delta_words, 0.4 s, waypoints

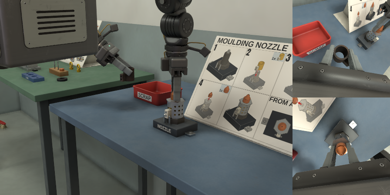R 88 284 984, 0 100 0, 7 0 -100, 29. L -61 247 1172, 78 62 -9, -12 0 -99, 38. Base. Camera 395, 0 28 96, 100 1 0

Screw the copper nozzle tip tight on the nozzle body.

R left 1 cw 56 close 29 L right 0 close 38 B500500500
